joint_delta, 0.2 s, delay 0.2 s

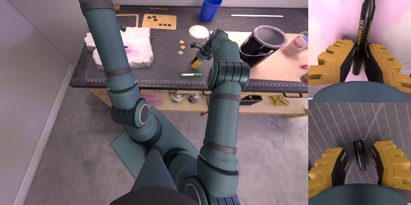R joints -40 81 -27 45 27 69 79, 605 222 15, -14 22 -97, 84 54 0, 35. L joints 30 20 -42 100 12 47 67, 267 637 82, 4 -3 -100, -60 -80 0, 10. Torso joints 111. Camera 48 41 579, 25 26 -93, 73 -69 0

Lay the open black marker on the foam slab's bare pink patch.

R496488499507498506502498 L505506503500505495495494
